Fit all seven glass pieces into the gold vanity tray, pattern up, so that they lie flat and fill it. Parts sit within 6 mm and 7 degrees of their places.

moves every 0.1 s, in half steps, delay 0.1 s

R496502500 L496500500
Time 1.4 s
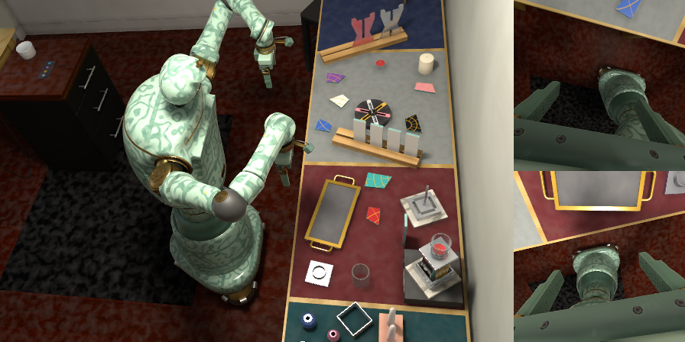C555 R469853489499600500487500401110e430799427 L456850597501600500487500401110e418806660

B501499497
B505496490
R498500498 L498500500 B510492480
B514488471
B517485464
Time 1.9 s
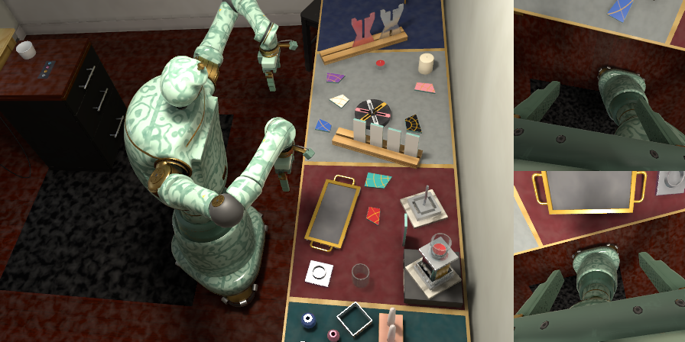C555 R469853482499600500482500402110e429799423 L461850590501600500483500401110e424806656

B519482459
B521481456
B521481455
B521481456
B519483460
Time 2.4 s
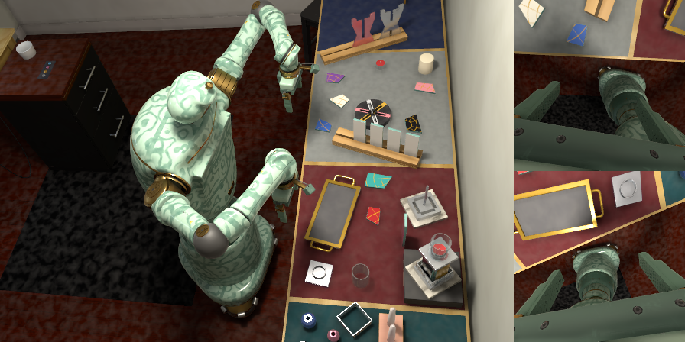C555 R468853453499600500467500406110e419799402 L478850561501600500467500405110e451806634

B515486466
B512489474
B509493483
B504497492
hold
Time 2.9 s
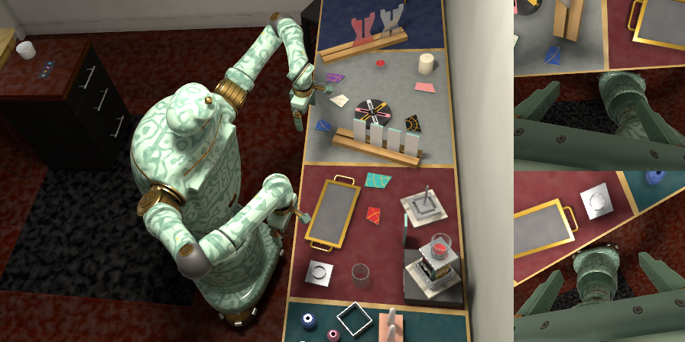C555 R466854434499600500457500410110e411800388 L486850541500600500458500409110e470806613

hold
hold
hold
hold
hold
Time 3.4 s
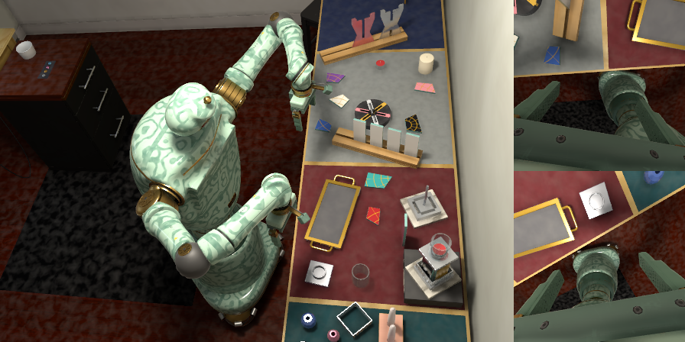C555 R465854435499600500457500410110e411800388 L486850542501600500458500409110e470806612

hold
R500500500
hold
E501501
E516511
E545529
E576548
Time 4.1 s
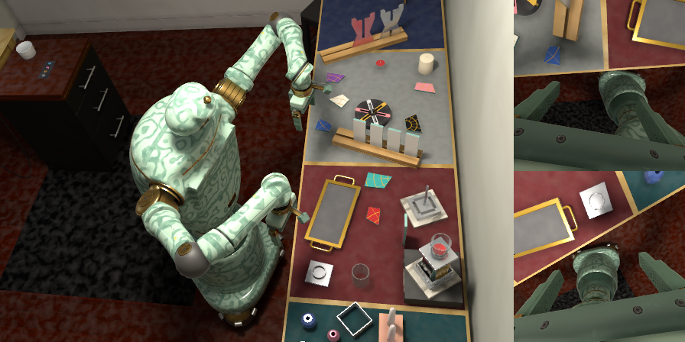C555 R465854435499600500457500410110e411800388 L486850542501600500458500409110e470806612

E597562
E599563
E580551
E549531
hold
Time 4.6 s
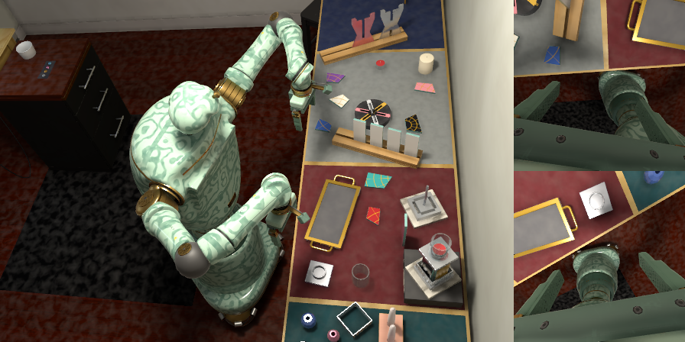C555 R465854435499600500457500410110e411800388 L486850542501600500458500409110e470806612

hold
hold
hold
hold
hold
L503516513500492500465
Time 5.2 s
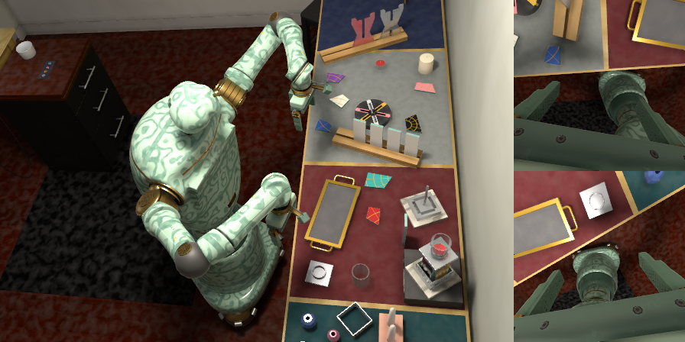C555 R465854435499600500457500410110e411800388 L486850542501600500458500409110e470806612

L510534531500482500500e493546521
L516552547500456500500
L522566558500430500500
L523572562500416500500
L523574564502410498500
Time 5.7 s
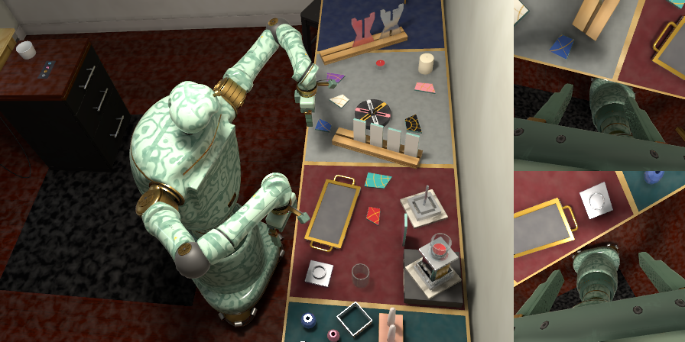C555 R465854435499600500457500410110e411800388 L490863553500600499497499400075e466818619

L522578566502410498500
L523580564500410500500
L523580562500408500500
L522580560502412498500
L521580556502424498500e468510515
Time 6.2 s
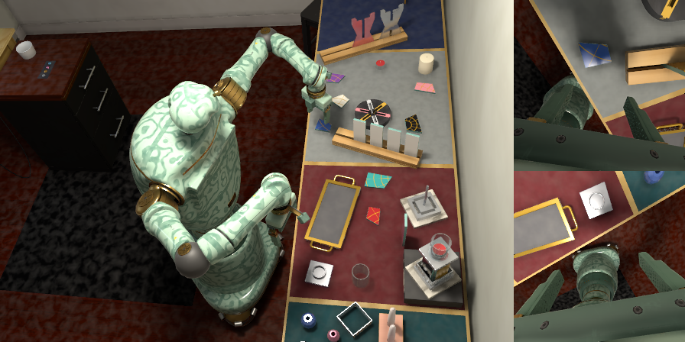C555 R465854435499600500457500410110e411800388 L497885571499600500575500433075e454835628

L518578549500440498500e477498509
L513560534500466498500
L507538516500488498500
L503520505
L500508500
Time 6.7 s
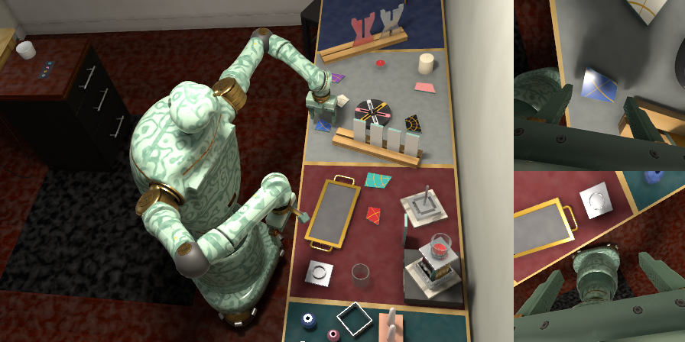C555 R465854435499600500457500410110e411800388 L500902580500600500594500466075e449836630

hold
hold
L500498500
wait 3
L500520500
L500538500
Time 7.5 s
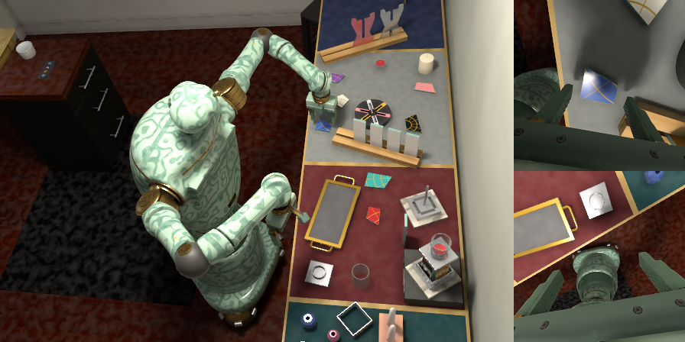C555 R465854435499600500457500410110e411800388 L501903580500600500594500465075e449836630

L500538502
L500528502
L500514500
L500502500
hold
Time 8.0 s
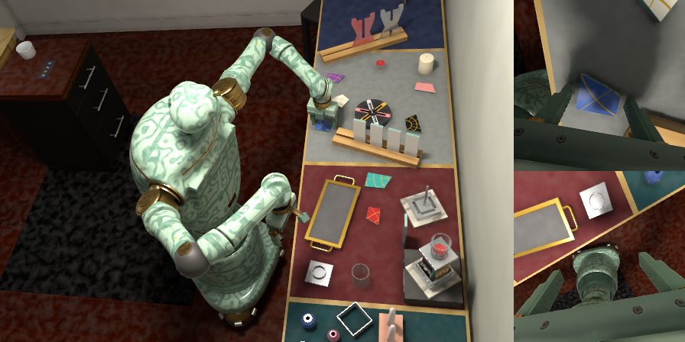C555 R465854435499600500457500410110e411800388 L501911580500600500594500465075e451835629

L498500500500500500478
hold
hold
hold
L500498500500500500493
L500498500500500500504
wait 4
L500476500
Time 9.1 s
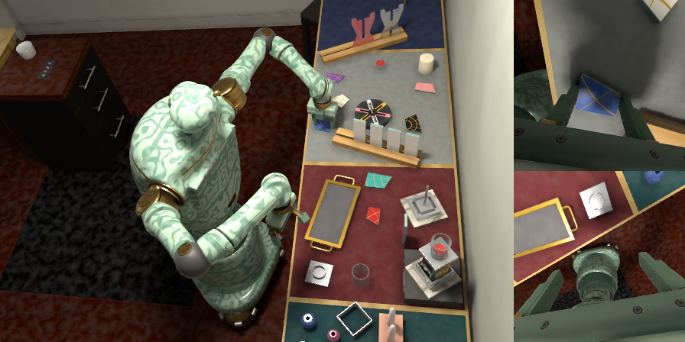C555 R465854435499600500457500410110e411800388 L501911580500600500594500465059e451835629

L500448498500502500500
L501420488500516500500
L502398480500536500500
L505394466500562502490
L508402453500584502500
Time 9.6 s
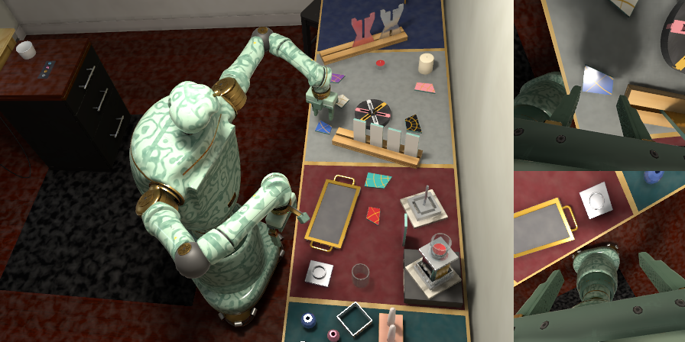C555 R465854435499600500457500410110e411800388 L501891577501600500585499448052e450834629

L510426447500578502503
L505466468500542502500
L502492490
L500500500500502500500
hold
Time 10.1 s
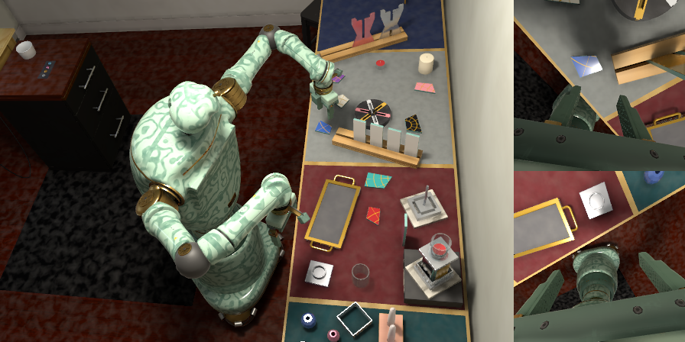C555 R465854435499600500457500410110e411800388 L503879569500600499555500417053e458830626

L500500500500500500515
L499508506500494500500
L495522513500484500500
L493540521500464500500
L492558529500444500500
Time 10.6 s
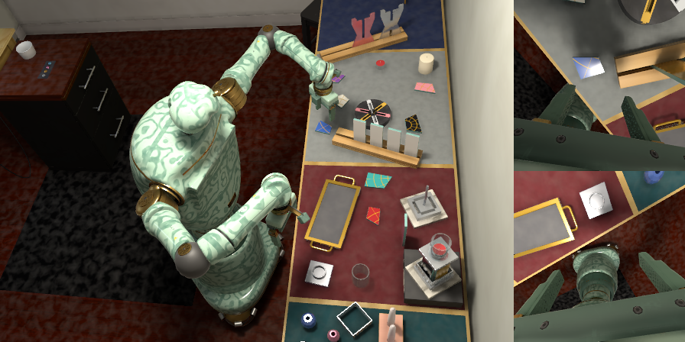C555 R465854435499600500457500410110e411800388 L502882571500600500562500422068e457831626

L491568531502438500500
L492570527502440498500
L494560519500456498500
L496542509
L497524503500496500500
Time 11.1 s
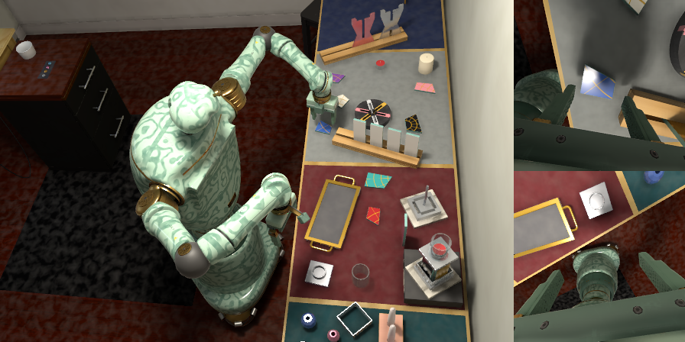C555 R465854435499600500457500410110e411800388 L501900577500600500592500460068e451833629

L500510502
L500504500
L498500500
hold
hold
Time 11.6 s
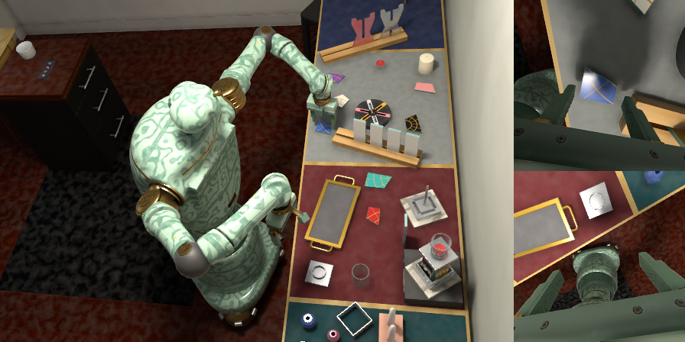C555 R465854435499600500457500410110e411800388 L501902578500600500592500461068e452833629

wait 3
L498498500
hold
hold
L500502500
L500520500
L500536502
L500536502
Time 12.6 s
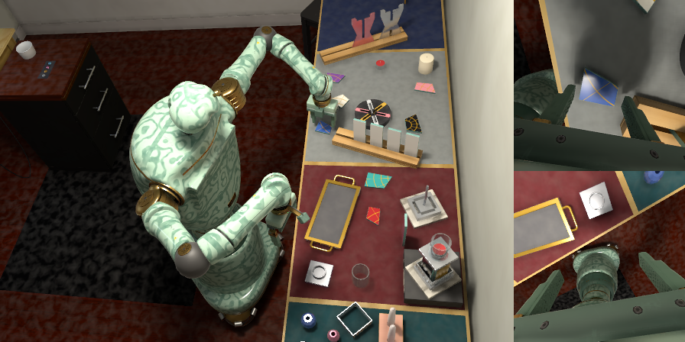C555 R465854435499600500457500410110e411800388 L501905577500600500592500461068e452833629

L500528500
L500514500498500498500
hold
hold
hold
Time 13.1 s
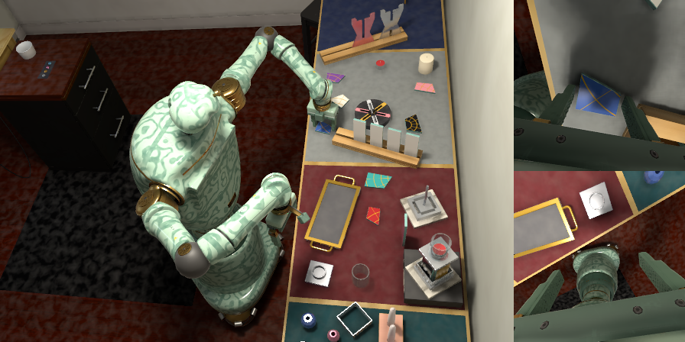C555 R465854435499600500457500410110e411800388 L501910578500600500592500461068e453833628

L500500500500500500485
hold
hold
hold
hold
L498498500500500500493
L498498500500500500504
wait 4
L500478498
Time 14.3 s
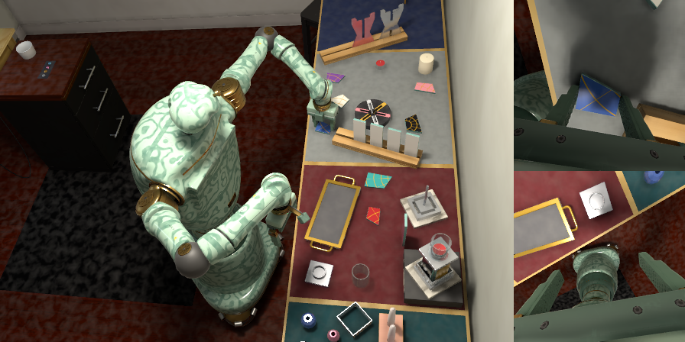C555 R465854435499600500457500410110e411800388 L501910578500600500592500461059e453833628

L501452496500504500500
L503424486500520500500
L506404475500538500500
L507406461502562502500
L510420445502582502500
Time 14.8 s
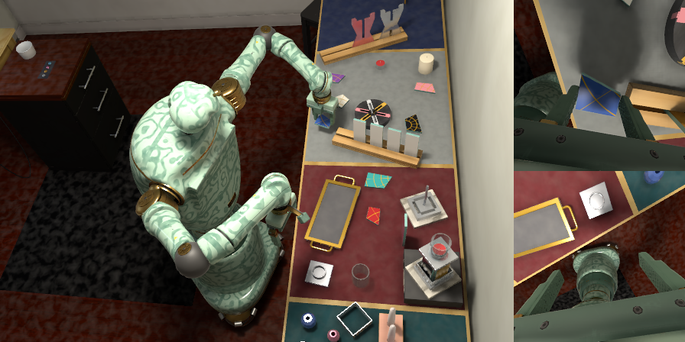C555 R465854435499600500457500410110e411800388 L501895575501600499585499447059e453832628

L513434431500590502500
Re500500502 L515446423500592500500e566470459
L515460415498592500500e571464448
L515472411498590500500
L516484407500590502500
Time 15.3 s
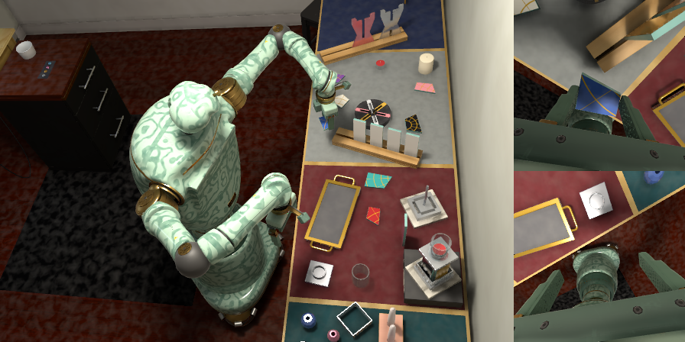C555 R465854435499600500457500410110e411800388 L505878555500600500517500402059e469825618

L516490407498590502500
L515496405498590500500
L514502407498590500500
L516508407498590500500
L516514407498590500500
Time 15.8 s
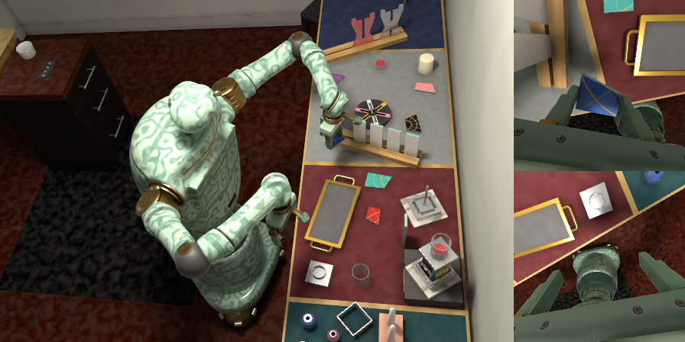C555 R465854435499600500457500410110e411800388 L509876530499600501436500423059e487821598

L516524409498590500500
L515536415498590500500
L513550423498590500500
L513564433498586500500
L509576451498568500500
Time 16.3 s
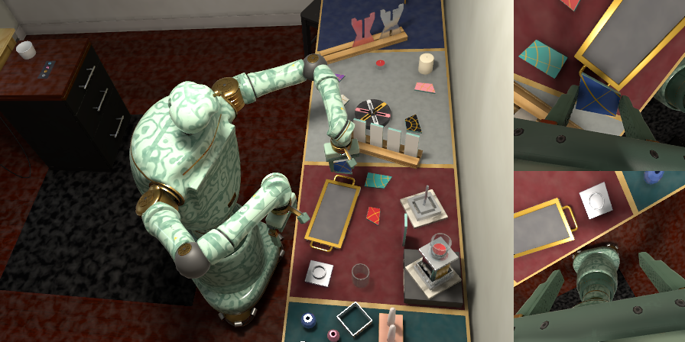C555 R465854435499600500457500410110e411800388 L514884505499600501400499499059e497829575

L505582466498544498500
L503564484498522498500
L503538497
L502518502
L499508504
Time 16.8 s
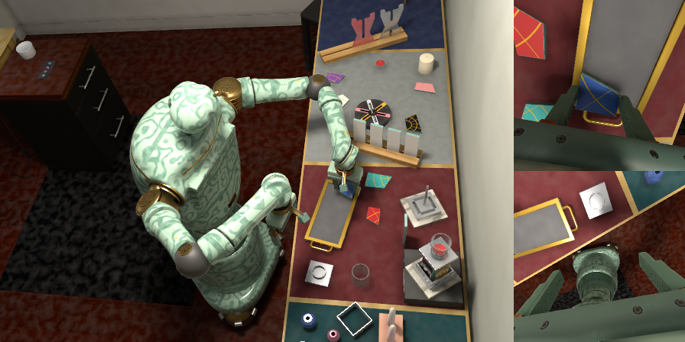C555 R465854435499600500457500410110e411800388 L515902496500600501407499536059e497842566

L500502502
hold
hold
L500500500
L500502498
L500504498
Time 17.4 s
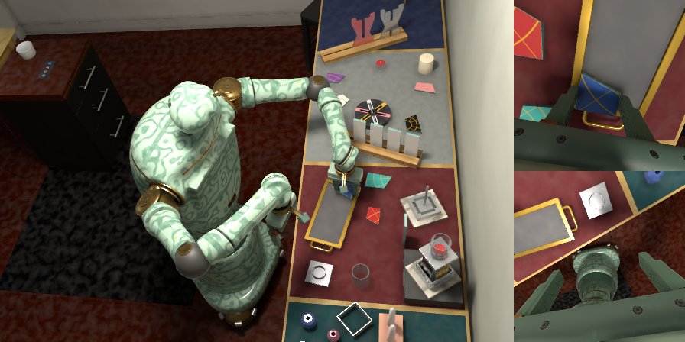C555 R465854435499600500457500410110e411800388 L515903497500600500407500536059e497842566

L500506500
L498506500
L498506500
L498506502
L500506502
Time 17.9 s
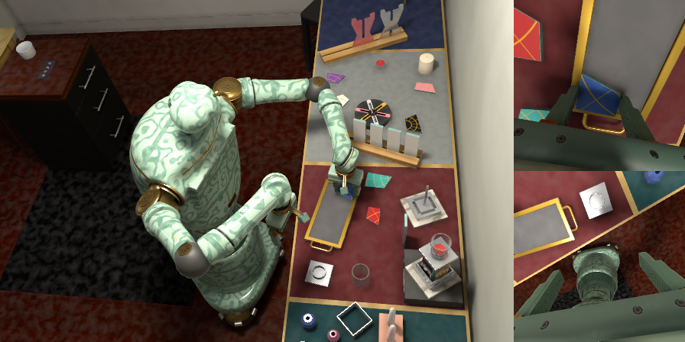C555 R465854435499600500457500410110e411800388 L515905496500600500407500536059e497843566

L500504500
hold
hold
hold
L498500500500500500510
L498500500500500500507
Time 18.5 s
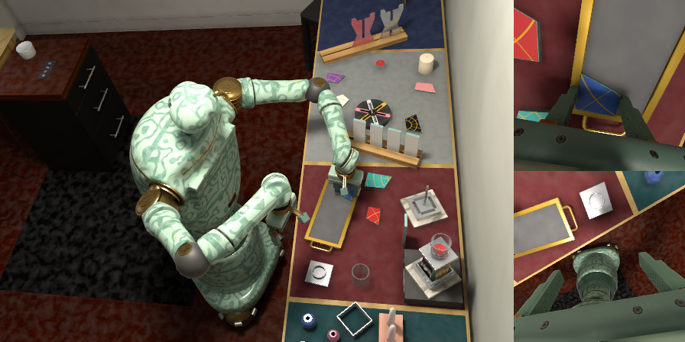C555 R465854435499600500457500410110e411800388 L516906496500600501407500536059e497844566

hold
L500498502
hold
hold
L498486502
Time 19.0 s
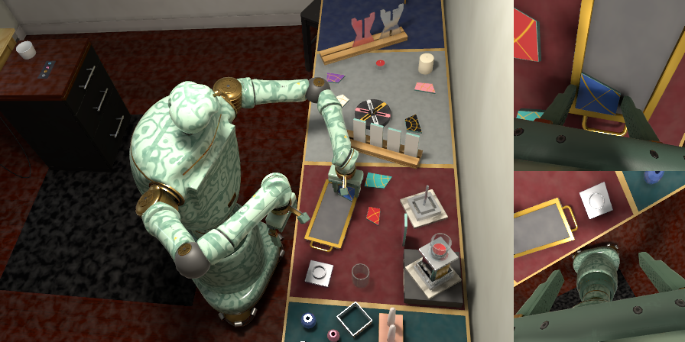C555 R465854435499600500457500410110e411800388 L516906496500600501407500536066e497844566

L496466507
L490452528
L477448558
L465458584500494500504
L458478606500486500500
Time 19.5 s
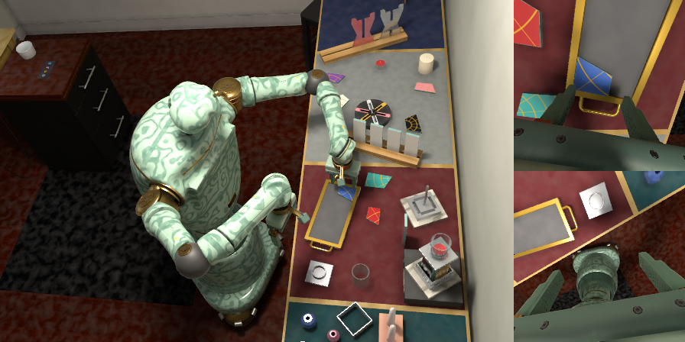C555 R465854435499600500457500410110e411800388 L513897503500600500407500536066e496839574

L454492617500478502500
L453496619502470502500
L459498622502464502500
L469500624502462500500
L478500626502462500500
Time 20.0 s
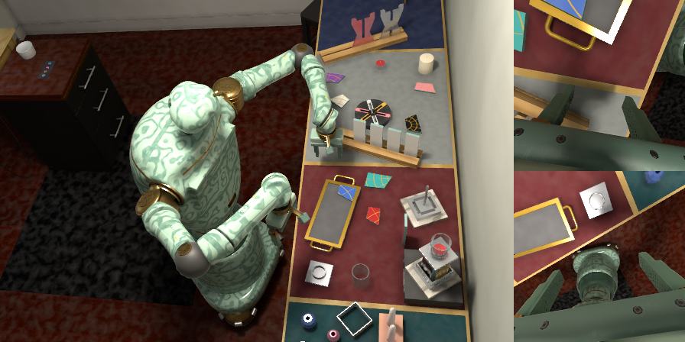C555 R465854435499600500457500410110e411800388 L502894534500600500401500514070e483835604

L492500627502462502500
L507500626502462502500
L520498625502464500500
L531500621502464500500
L541500620502462500500
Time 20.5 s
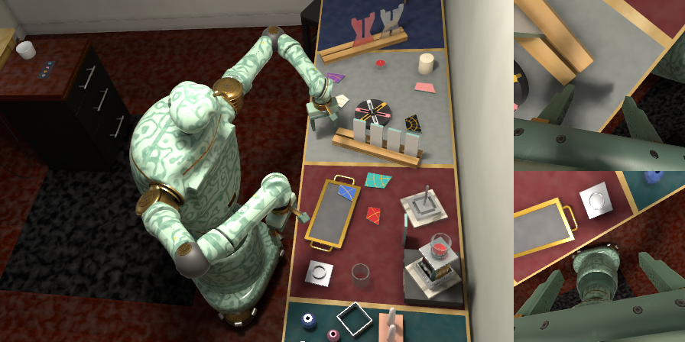C555 R465854435499600500457500410110e411800388 L501894568500600500402500478070e458830626

L550500617502462498500
L553500614500464498500e479502512
L552508608500468498500
L548522599502476498500
L535530575502486500500
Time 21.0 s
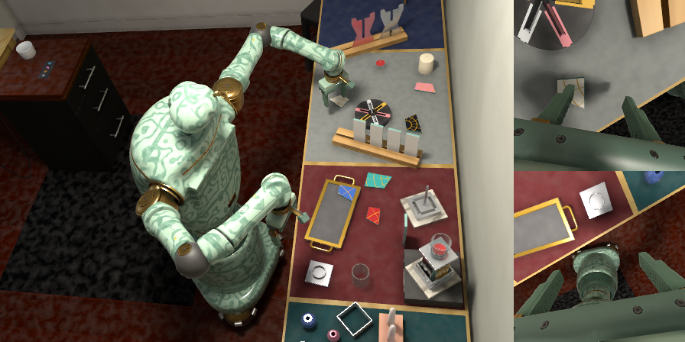C555 R465854435499600500457500410110e411800388 L514895600500600499415499447070e449829630

L520532541
L507526516502500498500
L502514502
hold
hold
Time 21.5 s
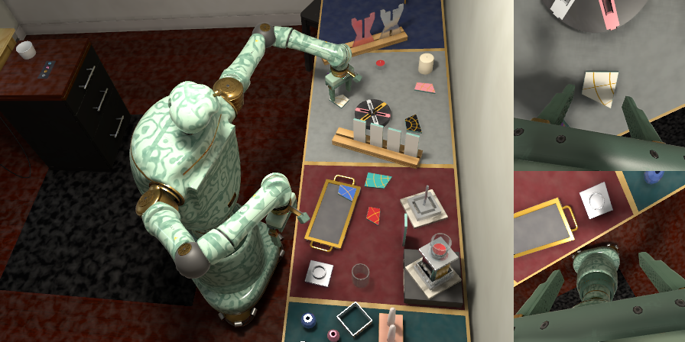C555 R465854435499600500457500410110e411800388 L520902611500600500419500442070e451830629

L500500500
hold
hold
L500518500
L500538498
L500538498
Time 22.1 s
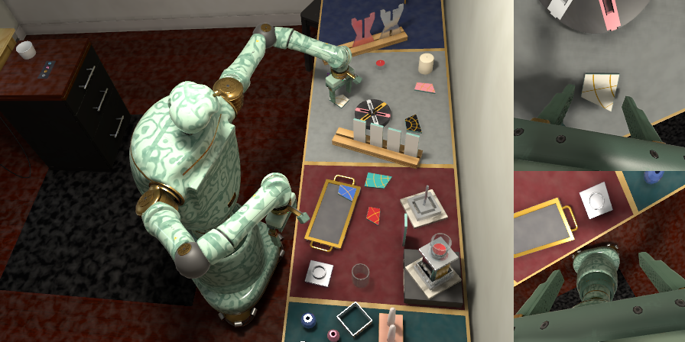C555 R465854435499600500457500410110e411800388 L520905610500600500419500442070e452830629

L498528500
L498514502
hold
hold
L500498500500500500478
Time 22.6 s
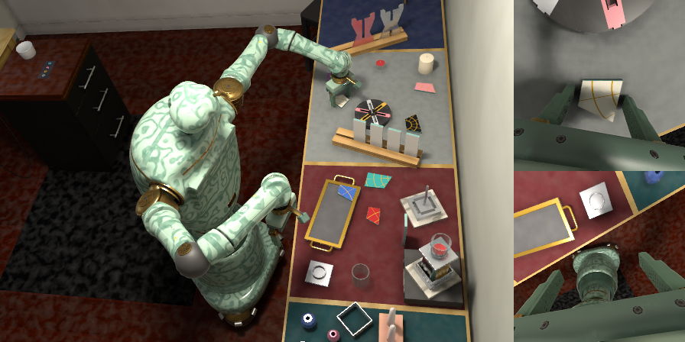C555 R465854435499600500457500410110e411800388 L520911610500600500419500442070e454831628

hold
hold
hold
L498498500500500500493
L498498500500500500504
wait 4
L499476496
L498448489
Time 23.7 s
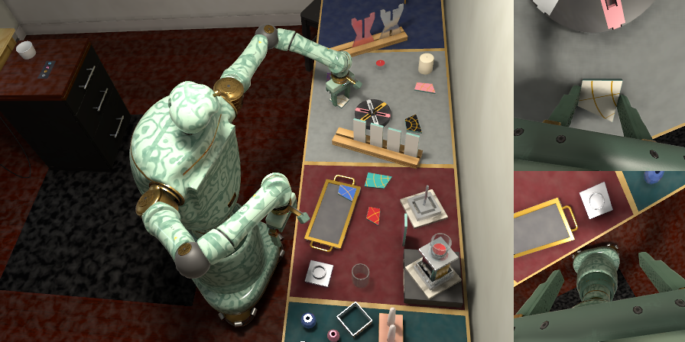C555 R465854435499600500457500410110e411800388 L520910610500600500419500442054e454831628

L492426470500506500500
L485414446500512500500
L477426417500522500500
L472448394500530502500
L469470381500534502500
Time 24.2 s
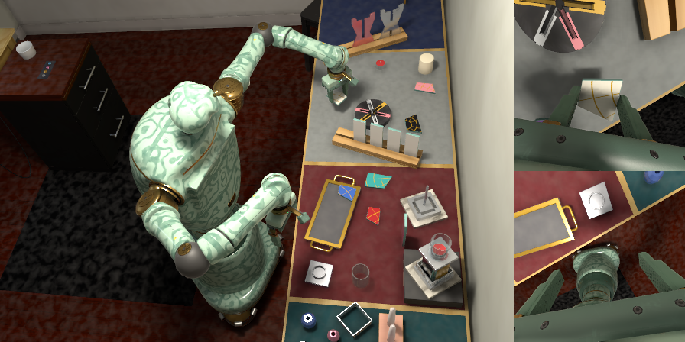C555 R465854435499600500457500410110e411800388 L516891596501600500412501452054e451829629

L466486376498534502500
L468494374498534502500
L472498375498536502500
L477500372498536502500e577506447
L481500371500534500500
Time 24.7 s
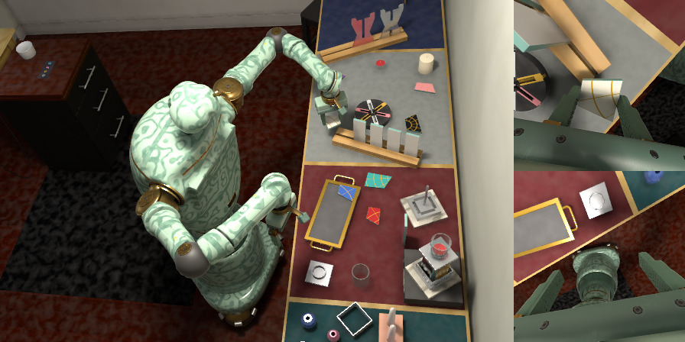C555 R465854435499600500457500410110e411800388 L508888562500600500401500483054e464831622

L489498373500534500500
L493500372498534502500
L499500373498534502500
L506500372498534500500
L511502374498534500500
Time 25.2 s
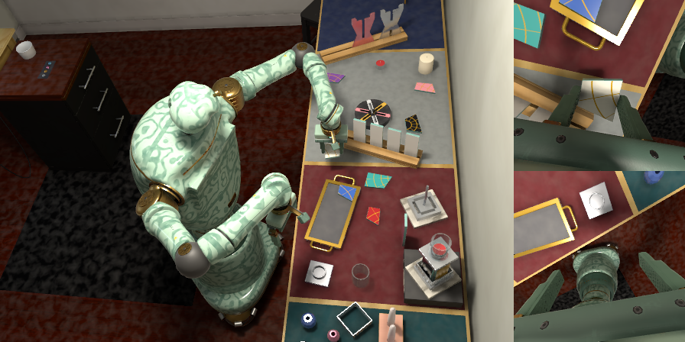C555 R465854435499600500457500410110e411800388 L506888526499600501401499516054e486832599

L514504372498530500500
L515514374498522500500
L516526381498512498500
L512544398
L509556422
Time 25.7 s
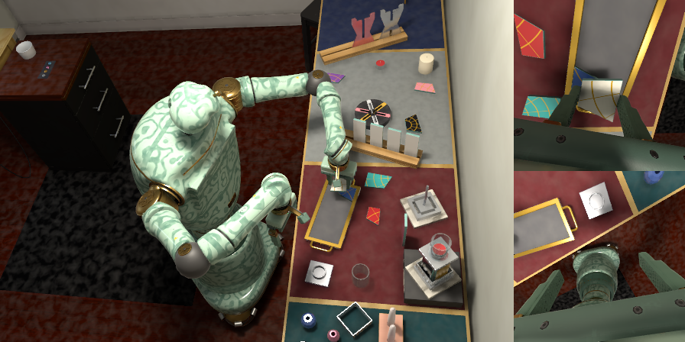C555 R465854435499600500457500410110e411800388 L510892492500600501407499536054e498836567

L506552456
L503538484498500500500
L502520498
L500506502
L500500502
